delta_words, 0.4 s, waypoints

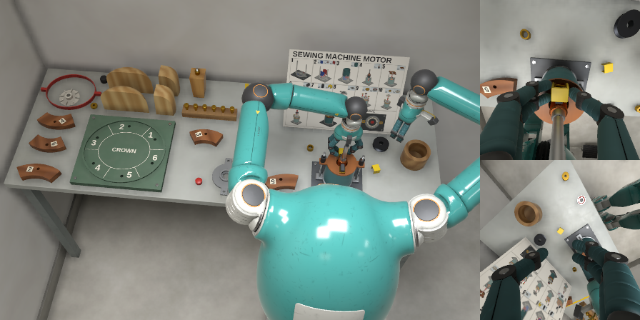R 498 1388 966, 0 100 0, -63 0 -78, 37, tips 0 -27 145, 12 26 146, -12 27 146. L 332 1523 978, -1 100 0, 100 1 -8, 25, tips 0 22 145, 12 -21 146, -12 -21 146. Base. Camera 1668, -1 85 53, 100 1 0

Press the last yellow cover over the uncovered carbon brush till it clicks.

R left 12 down 96 away 10 ccw 24 close 1t500500500i500500500m500499500 L left 3 up 30 away 1 open 8t500504500i500497500m500497500 B500500500
